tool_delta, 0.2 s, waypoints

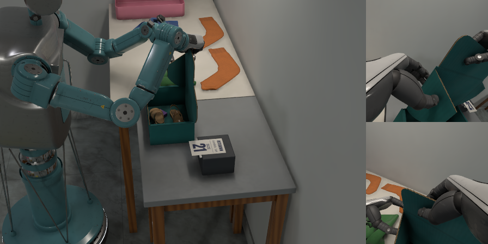R 19 834 1526, -17 78 60, 96 -1 30, 0, tips 17 41 123, 21 53 125, 5 51 124. L -6 919 1586, 11 31 -94, -99 0 -12, 34, tips 14 -23 124, 21 -72 125, 4 -73 125. Base. Camera 1119, 0 60 80, 100 0 0

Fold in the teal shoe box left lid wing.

R494500508501499501500t500525488i499481491m500494497 L505496515500500500473t503480495i500512497m500507498 B500500500
